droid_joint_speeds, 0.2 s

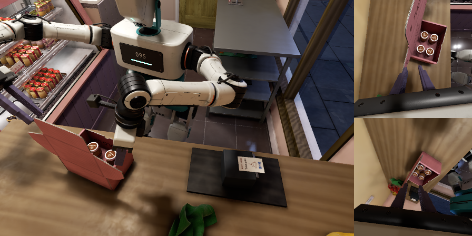R joints 116 35 -106 55 -30 86 89, 569 -147 279, -2 69 -72, -92 -29 -25, 36. L joints 106 35 -82 74 -74 95 -21, 555 160 229, 11 -27 -96, -90 -43 1, 36. Torso joints 286. Base. Camera 811 452 767, -63 -27 -73, -40 91 1

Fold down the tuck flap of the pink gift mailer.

[-0.20, -0.27, 0.13, -0.75, 0.58, 0.21, 0.81, 0.72, 0.05, -0.55, 0.07, -1.35, 0.06, 0.51, -1.83, 0.72, 0.000, 0.000, 0.000, 0.00]
